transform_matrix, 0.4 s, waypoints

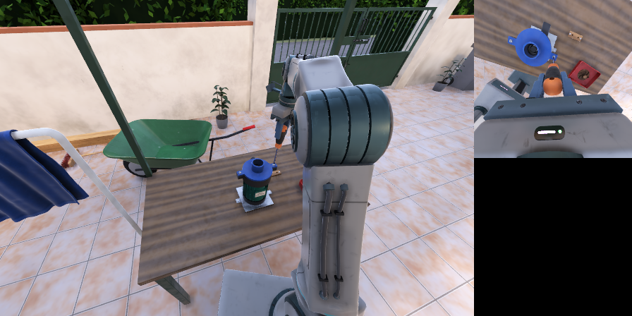R 567 59 381, 2 3 -100, 76 -64 0, 31. Base. Head 7 42. Camera 8 161 750, 73 9 -67, 12 -99 0
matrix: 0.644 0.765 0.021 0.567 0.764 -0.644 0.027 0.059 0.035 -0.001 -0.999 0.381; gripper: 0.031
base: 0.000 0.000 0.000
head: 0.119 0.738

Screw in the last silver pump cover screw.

matrix: -0.092 0.996 0.003 0.570 0.995 0.092 0.031 0.057 0.030 0.006 -1.000 0.394; gripper: 0.000
head: 0.116 0.738
